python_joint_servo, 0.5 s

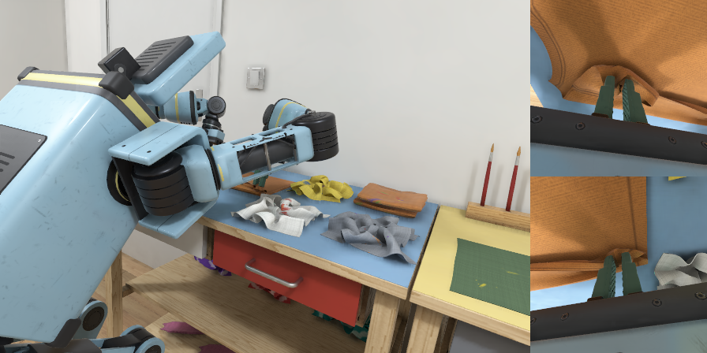R joints -26 141 77 91 123 -104 53, 521 -219 812, -34 1 -94, -2 -100 0, 10. L joints 146 11 -93 61 119 -109 54, 581 67 820, -34 0 -94, -1 -100 0, 13. Torso joints 158. Base. Camera -298 -696 1058, 85 47 -23, 50 -86 9
right.servo_j([-0.448, 2.463, 1.348, 1.584, 2.155, -1.813, 0.933])
right.gripper.move(0.010)
left.servo_j([2.554, 0.186, -1.618, 1.065, 2.073, -1.907, 0.940])
left.gripper.move(0.013)
torso.move(0.158)
base.move(0.000, 0.000, 0.000)

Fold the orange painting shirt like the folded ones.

right.servo_j([-0.446, 2.454, 1.343, 1.575, 2.150, -1.820, 0.916])
right.gripper.move(0.040)
left.servo_j([2.554, 0.177, -1.618, 1.048, 2.070, -1.911, 0.932])
left.gripper.move(0.040)
